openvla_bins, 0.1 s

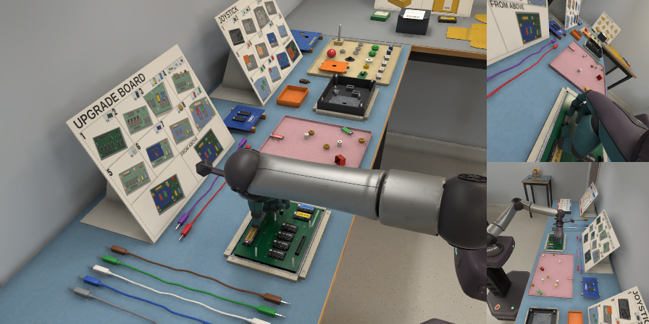R 44 123 1011, 3 82 57, 42 -53 74, 10, tips 18 29 107, 18 64 108, 7 45 66, -10 42 58, -22 41 53. Base. Camera 693, -3 -82 -57

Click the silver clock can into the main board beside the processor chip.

128 127 128 128 128 128 37 128 128 128 128 128 128 128 128 128 128 128 128 128 128 128 128 128 128
